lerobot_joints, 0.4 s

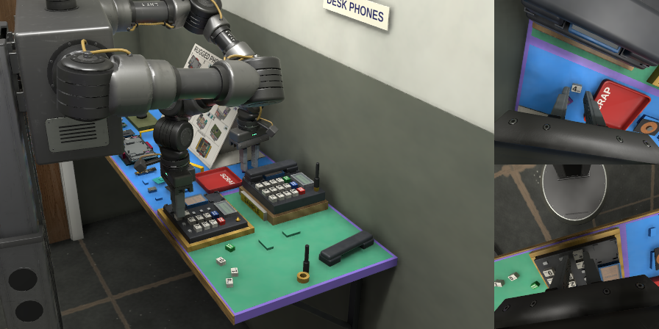R joints 82 -12 -119 121 -70 -21 -146, 264 -10 60, 0 0 -100, -13 99 0, 24. L joints 87 22 -123 91 -56 -3 -91, 518 205 42, 0 0 -100, -94 -34 0, 28. Torso joints 807. Base. Camera 27 -1367 881, 26 85 -45, 96 -30 0
{"right_j1.pos": 82.1, "right_j2.pos": -12.0, "right_j3.pos": -119.4, "right_j4.pos": 121.5, "right_j5.pos": -69.8, "right_j6.pos": -20.9, "right_j7.pos": -145.8, "right_grip.pos": 22, "left_j1.pos": 87.3, "left_j2.pos": 21.8, "left_j3.pos": -122.8, "left_j4.pos": 90.9, "left_j5.pos": -56.2, "left_j6.pos": -3.4, "left_j7.pos": -91.2, "left_grip.pos": 25, "t1.pos": 807.0, "forward.pos": 0.0, "left.pos": 0.0, "turn_left.pos": 0.0}

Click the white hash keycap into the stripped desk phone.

{"right_j1.pos": 82.9, "right_j2.pos": -4.3, "right_j3.pos": -119.1, "right_j4.pos": 128.0, "right_j5.pos": -71.3, "right_j6.pos": -23.0, "right_j7.pos": -112.7, "right_grip.pos": 25, "left_j1.pos": 87.3, "left_j2.pos": 21.8, "left_j3.pos": -122.8, "left_j4.pos": 91.0, "left_j5.pos": -56.2, "left_j6.pos": -3.4, "left_j7.pos": -91.2, "left_grip.pos": 25, "t1.pos": 807.0, "forward.pos": -0.1, "left.pos": 0.0, "turn_left.pos": 0.0}
